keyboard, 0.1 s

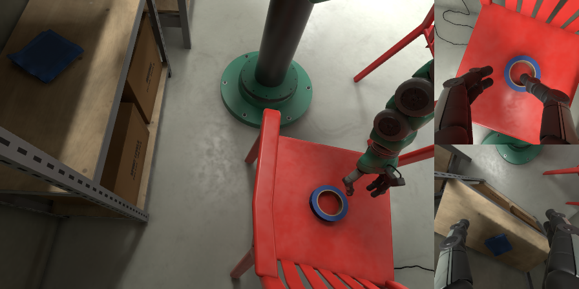R -208 315 736, 0 100 0, 58 0 -81, 126, tips 0 -75 146, 12 74 147, -12 74 147. L 408 676 160, 4 90 -43, -100 0 -8, 46, tips 0 32 146, 12 -31 146, -12 -31 146. Camera 1226, 1 91 40, 100 -1 0

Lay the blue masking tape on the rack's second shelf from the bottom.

L> f2
